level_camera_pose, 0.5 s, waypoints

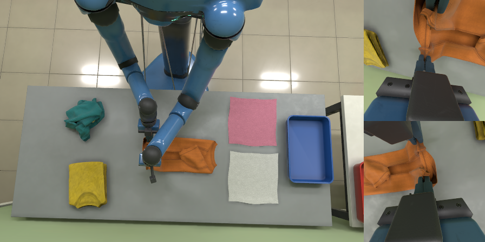R -145 1332 141, -4 85 -52, -100 -2 4, 4. L -148 1331 26, -16 98 -12, 99 16 -5, 6. Base. Camera 1452, 1 99 17, 100 -1 0
R464833285496585448400498504004 L463833257484598488599516495006 B500500500

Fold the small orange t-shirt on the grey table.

R467831285496585447400498504004 L467831256483598487598517495000
